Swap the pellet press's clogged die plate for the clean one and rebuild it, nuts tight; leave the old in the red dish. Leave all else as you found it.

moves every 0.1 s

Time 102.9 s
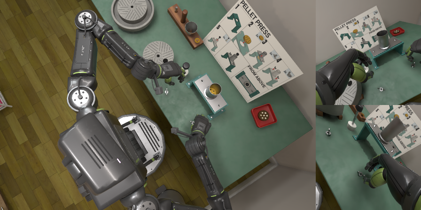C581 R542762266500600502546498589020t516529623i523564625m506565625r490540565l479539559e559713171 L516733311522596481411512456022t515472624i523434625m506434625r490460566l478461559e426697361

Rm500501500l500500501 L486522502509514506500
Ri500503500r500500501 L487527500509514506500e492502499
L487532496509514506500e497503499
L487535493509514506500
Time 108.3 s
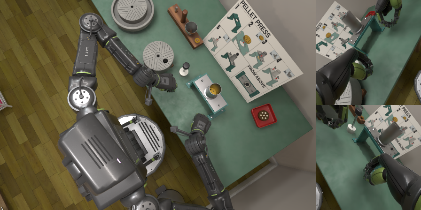C581 R542755267501600502546498589009t515535624i524560625m506559625r490543556l478542551e560711173 L507753307501600501400501496008t515464624i524441625m506440625r490457556l478458551e428700360

R500457500e507474504 L503459500
R502462501 L505463500499500500500
R506469504 L509472500
R513479508 L517483502
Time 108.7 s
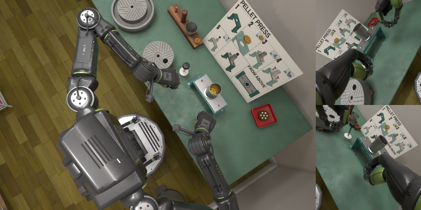C581 R542741268501600502546498589009t515535624i524560625m506559625r490543556l478542551e562702175 L509740307501600500400501496008t515464624i524441625m506440625r490457556l478458551e430694361

R519487513 L529490505
R526492518 L540494507
R532496522 L546497508
R534499522 L548499509501499499500
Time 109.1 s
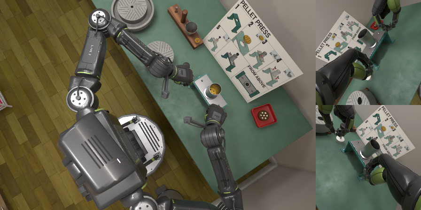C581 R552736275501600501546499589009t515535624i524560625m506558625r490543556l478542551e563700180 L524736310501600500400501496008t515464624i524441625m506440625r490457556l478458551e443693359

R533500522 L547500509e534499491
R529500519 L543500508e530497491
R521502514e501497511 L535500506
R512505509e500500507 L523504504
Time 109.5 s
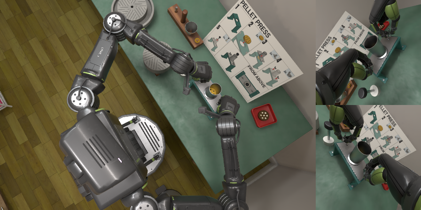C581 R567737285500600501546499589009t515536624i524560625m506558625r490543556l478542551e563700186 L546737314501600500400501496008t514464624i524441625m506440625r490457556l478458551e456693355

R505508504 L511509502
R501509500 L503510501
hold
L499500499
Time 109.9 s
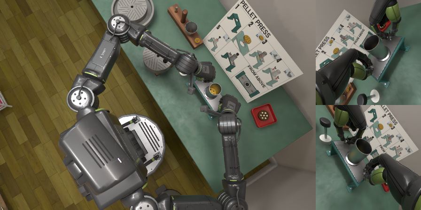C581 R569740286501600502546498589009t515536624i524560625m506558625r490543556l478542551e563701187 L549740315501600500400501496008t514464624i524441625m506440625r490457556l478458551e458694354

hold
hold
hold
R498501501 L499501500
R498503502 L498502500
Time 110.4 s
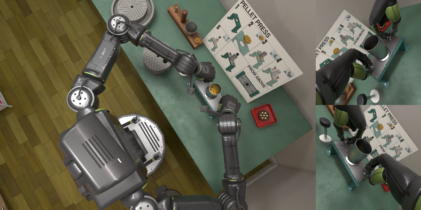C581 R569740286501600502546498589009t515536624i524560625m506558625r490543556l478542551e563701187 L549740315502600500400502496008t514464624i524441625m506440625r490457556l478458551e458694354

R498503501 L498503500
R499503500 L499502500
R499502499 L499502500
R499501499 L499502499
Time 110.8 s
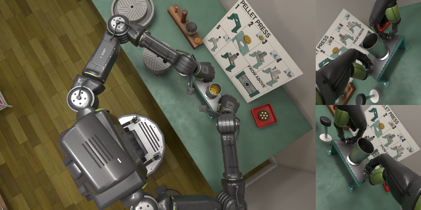C581 R568742287501600502546498589009t515535625i524559625m506558625r490543556l478542551e563702187 L549742315502600500400502496008t514464624i524441625m506440625r490457556l478458551e458695355

R499501500
R499502500500501500500 L499501499500502500500
R499502500500508500500 L499501499500508500500
R499502500500515500500 L499501500500515501500
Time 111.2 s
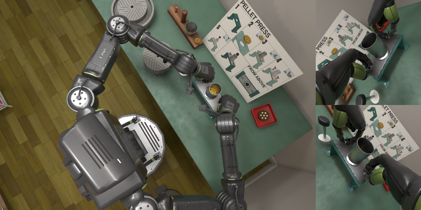C581 R568742287501600502551498586008t515535625i524559625m506558625r490543556l478542551e563703188 L549742315502600500400502501008t514464624i524441625m505440625r490457556l478458551e457695355

R499502500500518500500 L499501500500518501500
R499502499500519500500 L499501500500518500500
R499502499500519500500 L499501500500518500500t499489497i499506499m501508497
R499502499499517500500e500497512 L500501500500517500500
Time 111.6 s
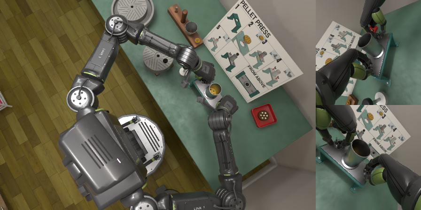C581 R568742287501600502572497569009t514535625i524559625m506558625r490543556l478542551e563703192 L549742315502600500404502527008t516464624i524441625m506440625r490457556l478458551e456696355

R499501499499511500500 L500501500500511500500
hold
Rt503512496 L499501499500501500500t497488496m500506497
hold
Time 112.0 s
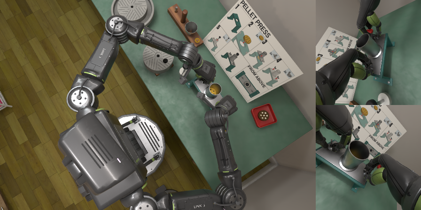C581 R568742287502600502578498562009t513535624i524559625m506559625r490543556l478542551e563702195 L549742315502600500407502536008t516464625i524442625m507441625r490457556l478458551e456697355

hold
R499498499 L499497500
R499495499 L499494500
R499495499 Lt498491497i499504498m499506498
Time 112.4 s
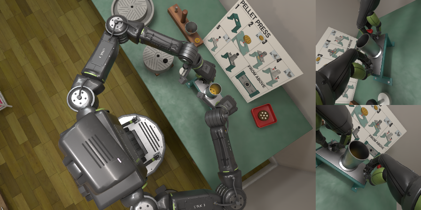C581 R568742287501600501578498562009t514535624i524559625m507559625r490543556l478542551e563702195 L549742315501600500407501537008t516464625i524442626m507440625r490457556l478458551e456696355

L499495499t498489497i499505498
Lt498489496m499507497
Rt504511496
hold
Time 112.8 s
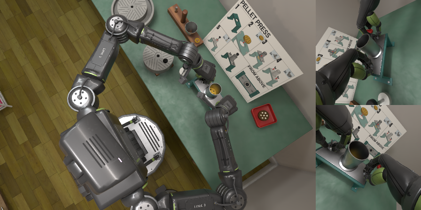C581 R568741287501600501578498562009t515535624i524559625m507559626r490543556l478542551e563702195 L549742315501600500407502537008t516464625i524442625m506440626r490457556l478458551e456696355

hold
R499497500t501506499i499497499m500497499 Lt499494498i499503499m500504498
R499498500t499500500i500499500m500501500 L499497499t500499500i500499500m500500501
Rt499498500i500502500m500502500 Lt500502500i500498500m500498500
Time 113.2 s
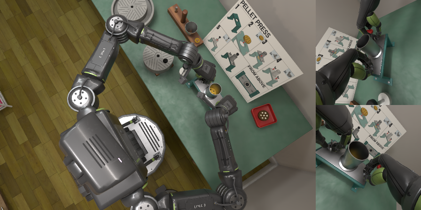C581 R568741287502600501578498562011t514534625i524560625m507559626r490543556l478542551e563702195 L549741315502600500407502537009t516465625i524441625m506439626r490457556l478458551e456696355

R499498499500499501500t500497500i500504500m500505500 L499498500t500504500i500496500m500496500
R499498499500496501500t500490500i500511500m500511500r500499502l500499501 L499499500500496501500t500511499i500490500m500490499r500501502l500501501
R500498499500491500500t501479500i500522500m500520499r500496504l500499504 L499499499500491501500t500522499i500479500m500481499r500504504l501502505
R500497499500487500500t501470500i500529500m500525500r500499505l500499503 L500497498500487500500t499530500i499475501m500475500r500501505l500501503
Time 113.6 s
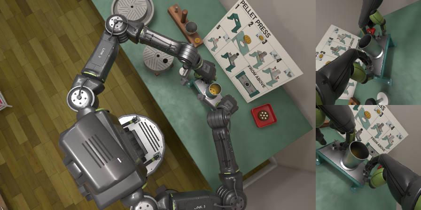C581 R568740287501600501572498570043t515519625i524577626m507576625r490541559l478540554e563702193 L549740315501600500404502528041t516481624i524425626m506424625r490459559l478460554e456696355

R500495499500484500500t501465499i500531500m500530501r500499503l501499505 L500495499500484499500t500532500i500465499m500469501r500501503l501501505
R500495499500483500500t500474498i500521499m500526500r500501504l501499504 L499494499500482500500t500524499i500474498m500474500r499499504l501501504
R499495499501483500500l501499504 L498495499500483500500t500515498
R499496499501486500500i500504499r500500503l500500502 L499496499500486500500r500499503l500501502
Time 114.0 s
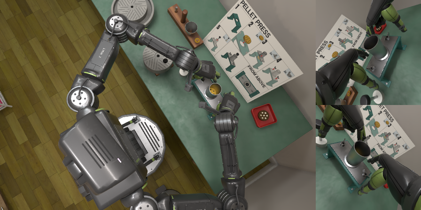C581 R568739287501600502552498585096t515488623i524600626m507605626r490541563l479539559e563701189 L549739316502600500400502503096t515511623i524395624m506394626r490459563l479461558e457694355

R499496499500490500500r500500502 L499497499500490500500r500500502e505496498
R499497499500495500500l500500501 L500497499500495500500l500500501
Rr500499501 Lr500501501
Rr500499501 Lr500501501
R499499500500500500500
L499499499
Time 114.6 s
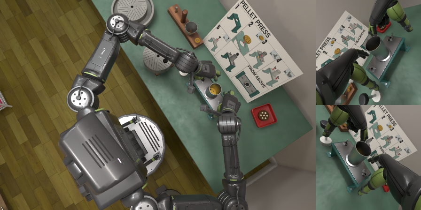C581 R568738287501600502546498589096t515488623i524604625m507606626r490540566l478539560e563701188 L549738315502600500400502496096t515512623i524394624m506394625r490460566l478461560e458693355

hold
L498500499
R499499499
hold
L499499499
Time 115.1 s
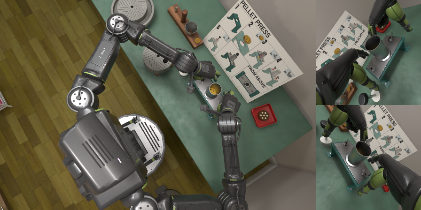C581 R568738287501600502546498589096t515488623i524604625m507606626r490540566l478539560e563701188 L549738315502600500400502496096t515512623i524394624m506394625r490460566l478461560e458693355

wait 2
L499499499
hold
Li499500500m500503500
Li497500500m499523498
Li494500500m499551480
Li493500500m500553461
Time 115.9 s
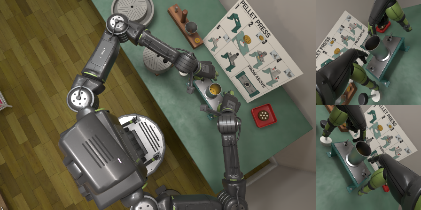C581 R568738287501600502546498589096t515488623i524604625m507606626r490540566l478539560e563701188 L548738315502600500400502496083t515512623i519394624m505434614r490460566l478461560e458693355

Lm501535458
hold
Li499500500
Lm500501493
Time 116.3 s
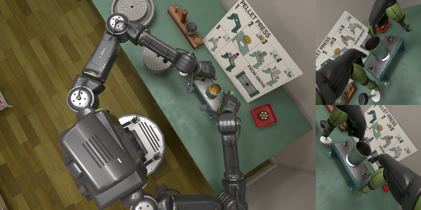C581 R568738287501600502546498589096t515488623i524604625m507606626r490540566l478539560e563701188 L548738315502600500400502496072t515513623i516394624m506456579r490460566l478461560e458693355

hold
Ri499502499m499497500
Ri496502499m498477498
Ri494502499m498449480
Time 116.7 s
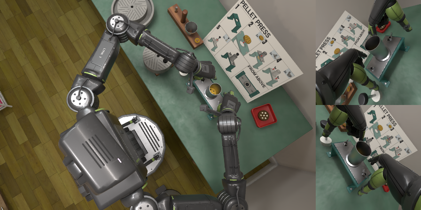C581 R568738287501600502546498589096t515488623i522603625m506599625r490540566l478539560e563701188 L548738315502600500400502496072t515513623i516394624m506456575r490460566l478461560e458693355

Ri493503499m500447461
Rm502465458
hold
hold
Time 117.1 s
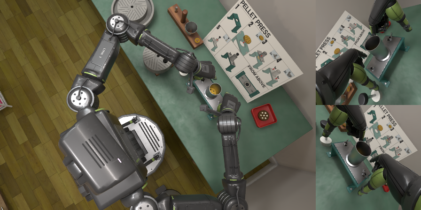C581 R568738287501600502546498589072t515488623i515606624m506544580r490540566l478539560e563701188 L548738315502600500400502496072t515513623i516394624m506456575r490460566l478461560e458693355

Rm500499493
hold
hold
R499499499t500501501i499498501 L498499499t500497501i500501501
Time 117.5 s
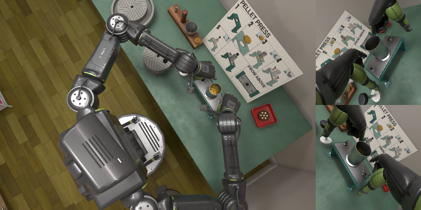C581 R568738287501600502546498589072t515488623i515606624m506544575r490540566l478539560e563701188 L548738315502600500400502496072t515512623i516394624m506456575r490460566l478461560e458693355

R499500496t500512502i499482502 L495500498t500483502i500512502
R498501492i500482502 L491502497
R498502491t500513501 L490503496t500488500i500515501
R497502491 L490503496500499500500t500495499i500508500
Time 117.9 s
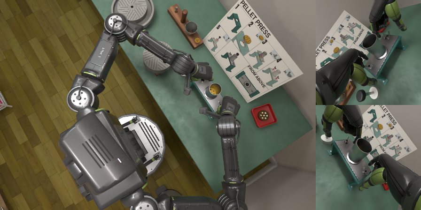C581 R568739284501600502546498589049t515502627i515588626m506544575r490540566l478539560e563702185 L545740314502600500400502496047t515496625i516410626m506456575r490460566l478461560e456694356

R498502492499499500500i500497500 L491504497t500494500i500509500m500500499l500500499
R498502492t500503498 L492505497t500497500i500503500l501500500
R497503493t500499500i500496500 L495503498t500489500i500508500m500500499l501500499
R497504494t501511500i501485499m500500497r500500498l500500498 L497500499t501479498i501518499m500500497r500500497l501500498
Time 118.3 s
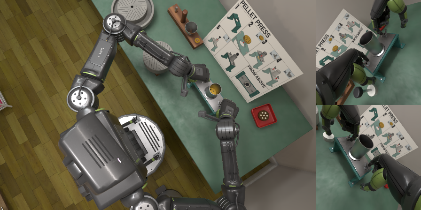C581 R567741281501600501546499589045t515504625i515584626m506544575r490540566l478539560e563702182 L543741313502600500400502495036t515487625i516416626m506456574r490460566l479461559e454695356

R499502494t500503500i500498500m500500499r500500501l501500500 L497499498t501476496i501522497
R500501492t501515499i501487499m500500498r500500499l501500499 L494499497t500509500i499497499m500500501r500500501l500500501
R499500491t500498500i500502500m500500501r500500501l500500501 L491499495i499493499m500500503r500500502
R498498491 L490499496i498488500r500500502
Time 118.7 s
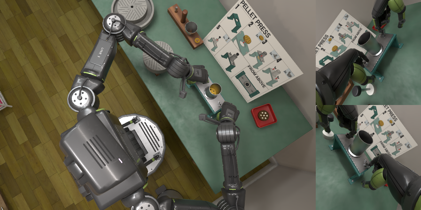C581 R567741278501600501546499589035t516513625i515582625m506543573r490540565l479539559e562703179 L541741311502600500400502495037t516488624i515416625m506456574r490460565l479461559e453695356

R496498491i500507500r500500501 L490499497r500500501
R495499491i500503500m500500501 L489499498i500500501
R493499492 L490499501
R490499494 L490499505i501506500
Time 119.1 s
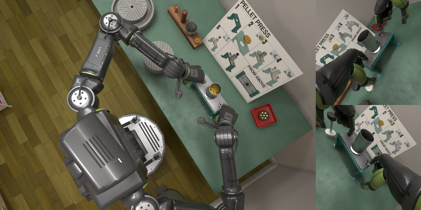C581 R566741275501600501546498589044t515508625i514592625m506543574r490540566l478539560e562703176 L537741311502600500400502495044t515492624i515409625m506456574r490460566l479461559e450695357

R489499497i501494500e500498501 L492499507i500508500
R488499501i502492500e501497503 L494500509i499508500
R488499505i502492500 L498500511i499507500
R488499508i503493501 L500499512
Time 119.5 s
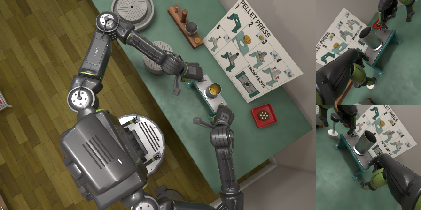C581 R562741274501600501547499589042t516508625i514587625m506543574r490540566l478539560e562702176 L536741314502600500400502496041t515492624i516416625m506456574r490460566l479461559e447695358

R491499511 L504499512e500497500
R494500512 L507499511e503497499
R498500513 L509499508i498498500e507497498
R502500512i501503500 L510500504i498496500
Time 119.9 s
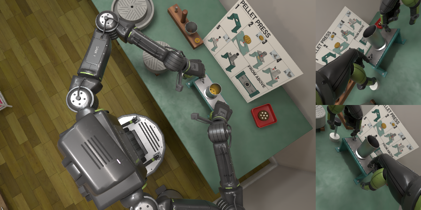C581 R560741279501600501546498589039t516508625i516580626m506543574r490540566l478539560e562702181 L538741318502600500400502496038t515492624i516421625m506456574r490460566l479461559e448694358

R506500509i501504500 L511500500i498494500
R509500506i500506500 L511499496i498493500
R511500503i499507500 L509500492i499490500
R511500498i499507500 L506500488i500489499
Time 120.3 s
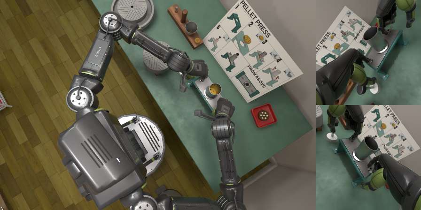C581 R563741282501600501545499589040t515508625i517582626m506543574r490540566l478539560e563703184 L541742318502600500400502495038t515492624i513421625m506456574r490460566l479461559e451694357

R511499493i499506500 L502499485i501489499
R510499489i498506499 L498498483i502493499
R507499487 L495498484i503498500
R503499486i497501499 L492498487i503501501
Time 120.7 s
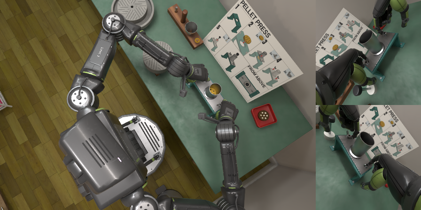C581 R567742279500600501545499589044t516508625i516591625m506543574r490540566l478539560e562703180 L541742313502600500400502494045t515492624i513407624m506456574r490460566l479461559e453695356

R500498486i497498500 L489499491i503504501
R496498487i498495500 L488499495i503507501
R492499490i499493501 L488499499i502509501
R490499493i500491501 L489499504i501511501
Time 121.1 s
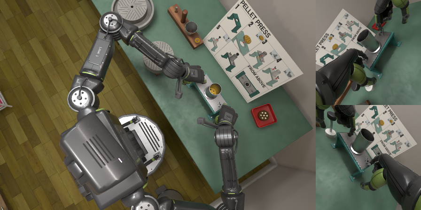C581 R565742274501600501546498589045t516508625i513592625m506543574r490540566l478539560e562703176 L537742312502600500400502495045t515492624i516408625m506456574r490460566l479461559e451695357

R489499497i500490501 L492499507i500511501
R488499501i501490501 L495499509i500510501
R488499505i502492500 L498499511i499508501
R489499507 L501499512
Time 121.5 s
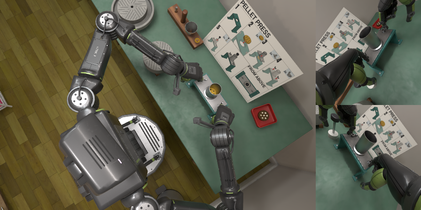C581 R562742275501600501546498589041t516508625i513584625m506543574r490540566l478539560e562703177 L535742315502600500400502496040t515492624i517417626m506456574r490460566l479461559e447695358

R491500510i503496500 L504499511
R493500511 L506499510i498500499
R497500512i502501501 L509500507i498498499
R501500511i502503500e501497511 L510500504i498495499
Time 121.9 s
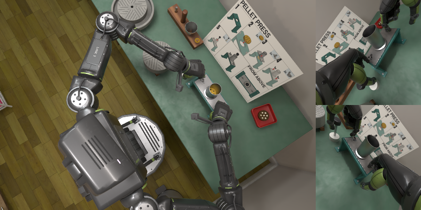C581 R560741279501600501546498589038t515508625i515578626m506543574r490540566l478539560e562703181 L538742318502600500400502496037t515492624i516423625m506456574r490460566l479461559e448695358

R505500510i502506500 L511500500i498493500
R508500507i501507500 L511500496i498491500
R510500502i500508500 L508500492i498489500
R511500498i499508500 L506500488i499487500
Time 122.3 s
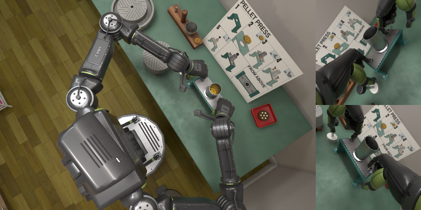C581 R563742282501600501545499589040t515508625i517583626m506543574r490540566l478539560e563703184 L542742318502600500400502494038t515492624i513420625m506456574r490460566l479461559e451695357

R511499493 L503499485i500487499
R510499489i498506500 L499499482i502490499
R507499487 L494498484i503496500
R503499486 L491498487i503500501
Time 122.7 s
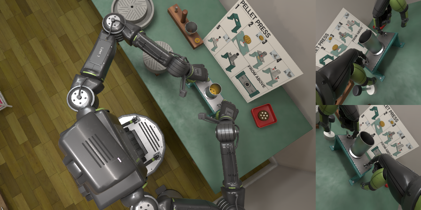C581 R567742279500600501545499589044t516508625i516591626m506543574r490540566l478539560e562703180 L541742313502600500400502494046t515492624i513406624m506456574r490460566l479461559e453695356

R499499486i497498499 L489499492i503504501
R496499487i497495500 L488499495i503507501
R492499490i498493500 L488499499i502509501e493497502
R489499493i500492500 L489499503i501511501
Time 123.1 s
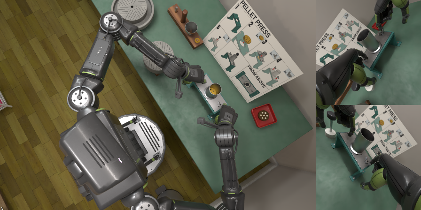C581 R566742274501600501546498589045t516508625i513592625m506543574r490540566l478539560e562703176 L537742312502600500400502495045t515492624i516407625m506456574r490460566l479461559e450695357

R488499497i501491500 L492499506i501512501
R488499501i501491501 L495499509i500512500
R488499504i502492501 L498500511i499509500
R488499507i502493501 L500500511
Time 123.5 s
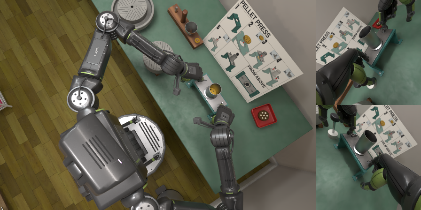C581 R562742275501600501546498589041t516508625i513584625m506543574r490540566l478539560e562703176 L536742315502600500400502496039t515492624i517419625m506456574r490460566l479461559e447695358

R490500510 L503499511i498503500
R492500511i503498500 L506499510i498501500
R497500512 L509499508i498498500
R501500511i502503500 L511499504i498496500
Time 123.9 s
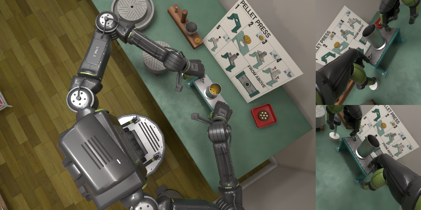C581 R560742279501600501546498589037t515508625i516578625m506543574r490540566l478539560e562703181 L538742318502600500400502496037t515492624i516422625m506456574r490460566l479461559e447695358

R505501509i501506500 L511500500i498494500
R508501506i501507500 L511500496i498492500
R509500502i500508500e501495500 L508500492i498490500
R511500498i499508500e501495497 L506500488i499488500
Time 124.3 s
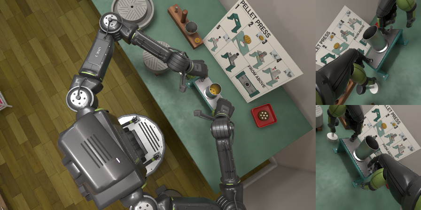C581 R563742282501600501545499589040t515508625i517582625m506543574r490540566l478539560e563703183 L542742318502600500400502494038t515492624i513420625m506456574r490460566l479461559e451695357

R510499494i498507500e500498494 L503499486i500488499
R508499492i498506500e499502495 L500498485i502491499
R506498491e499501495 L497498487i503497500
R504499491i497502500e500498493 L496499490
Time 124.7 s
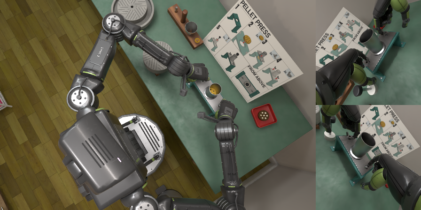C581 R566742280500600501545499589043t516508625i517589626m506543574r490540566l478539560e562703181 L542742314502600500400502494044t515492624i513408624m506456574r490460566l479461559e453695356

Re500499496 Li503503501
Ri497498500 Li503505501
Ri498496500 Li503506501
Ri499495500 L499499496i502507501
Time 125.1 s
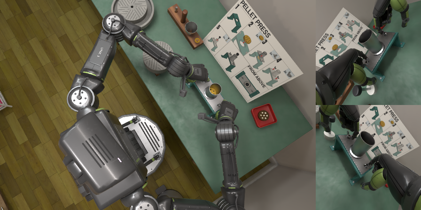C581 R567742279500600501545499589044t516508625i514590625m506543574r490540566l478539560e562702180 L542742313502600500400502495044t515492624i515409625m506456574r490460566l479461559e453695356

Ri499494500 Li501508500
Ri499494499 Li501508500
R500499497i499494499 Li501508500
R500499495i500494500 L497499495i501508500
